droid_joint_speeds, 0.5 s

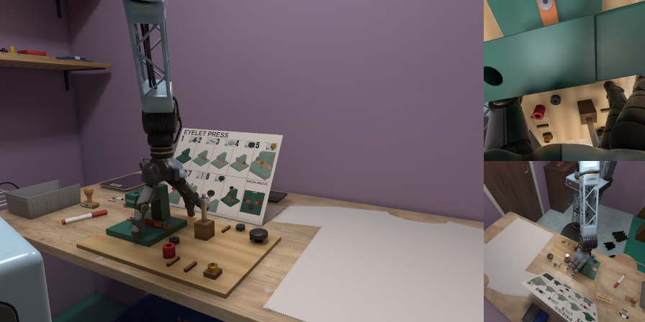R joints -33 58 10 87 -14 37 52, 638 477 60, 0 0 -100, 100 -3 0, 152, tips 0 -87 177, 30 124 157, 0 89 178, -30 119 162. Torso joints 695. Base. Camera 140 -244 405, 73 65 -21, 66 -75 0

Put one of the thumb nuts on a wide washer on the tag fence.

[0.01, -0.08, 0.01, 0.07, 0.01, 0.01, -0.01, 0.08, 0.000, 0.018, 0.000, 0.000, 0.000, 0.000, 0.000, -0.023, 0.001, 0.000, 0.003, -0.001, 0.000, 0.000, 0.000, 0.000]
